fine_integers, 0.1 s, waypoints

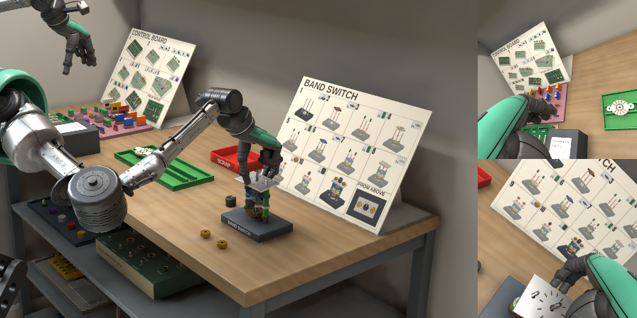R 337 -645 966, 0 0 -100, 87 -49 0, 42, tips 16 20 124, 24 77 125, 6 77 125, -10 43 56, -22 41 51. L 507 -67 1127, 0 0 -100, -100 0 0, 96, tips 15 12 123, 21 -106 124, 4 -106 125, -13 -107 122, -28 -104 102. Base. Camera -989 -1151 1525, 87 36 -34, 39 -92 1
33692,-64478,96585,27114,15776,-20,4192,1579,1977,12386,2398,7666,12519,623,7672,12540,-988,4303,5586,-2160,4147,5114,50687,-6701,112705,22220,-22205,-16,9600,1504,1197,12309,2112,-10565,12424,395,-10619,12530,-1256,-10691,12154,-2817,-10439,10221,0,0,0

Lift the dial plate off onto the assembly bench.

33687,-64457,96566,27203,15832,61,2728,1595,2573,12319,2347,7210,12469,623,7215,12440,-998,4347,5555,-2094,4069,5174,50607,-6662,112767,22218,-22208,-5,9600,1503,1197,12309,2112,-10565,12424,395,-10619,12530,-1256,-10691,12154,-2817,-10439,10221,-28,78,3
